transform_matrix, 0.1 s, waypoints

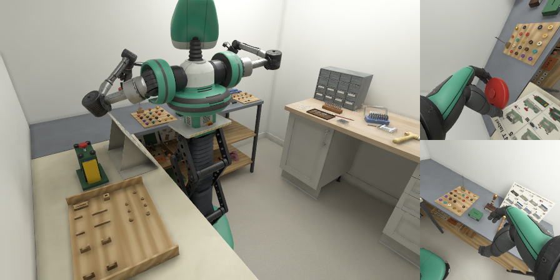R 371 -444 1242, -3 34 -94, 100 8 0, 72, tips 15 3 124, 24 91 126, 6 90 125, -10 41 66, -21 39 60. L 454 197 1215, 12 31 -94, -93 38 1, 76, tips 16 3 125, 23 -89 126, 6 -88 125, -10 -43 56, -22 -42 51. Base. Camera -952 671 1631, 68 -55 -48, -62 -79 2
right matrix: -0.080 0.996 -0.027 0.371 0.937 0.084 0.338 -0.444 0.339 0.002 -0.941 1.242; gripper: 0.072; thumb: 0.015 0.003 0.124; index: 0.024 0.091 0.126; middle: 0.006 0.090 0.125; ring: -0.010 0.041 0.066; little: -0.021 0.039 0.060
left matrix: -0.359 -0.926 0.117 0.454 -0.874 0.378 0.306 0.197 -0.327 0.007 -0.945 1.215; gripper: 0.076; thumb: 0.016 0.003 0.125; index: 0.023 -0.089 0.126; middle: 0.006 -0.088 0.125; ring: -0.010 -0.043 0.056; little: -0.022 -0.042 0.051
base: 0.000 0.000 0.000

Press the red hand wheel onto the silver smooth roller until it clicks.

right matrix: -0.080 0.996 -0.027 0.370 0.937 0.085 0.338 -0.444 0.339 0.002 -0.941 1.241; gripper: 0.073; middle: 0.007 0.091 0.125; ring: -0.010 0.041 0.065; little: -0.021 0.039 0.059
left matrix: -0.364 -0.923 0.122 0.453 -0.871 0.384 0.306 0.195 -0.330 0.005 -0.944 1.216; gripper: 0.062; thumb: 0.017 -0.033 0.124; index: 0.022 -0.070 0.125; middle: 0.006 -0.069 0.121; ring: -0.011 -0.043 0.055; little: -0.022 -0.041 0.051
base: 0.025 -0.002 -0.105
